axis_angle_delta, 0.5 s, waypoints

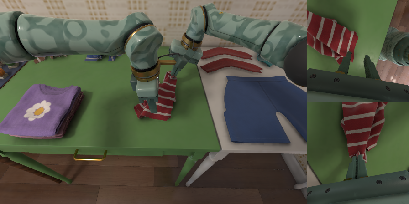R 665 -85 878, 0 31 -95, 1 95 31, 2. L 477 -2 904, 0 -14 -99, -100 4 -1, 33. Base. Head 0 50. Camera 197 0 1247, 64 0 -77, 0 -100 0

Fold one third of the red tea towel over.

right position: -0.1 0.5 -0.1; rotation: 0.01 0.08 1.00 0.5; gripper: 0.0
left position: 0.0 0.0 0.0
base: 0.0 0.0 0.0
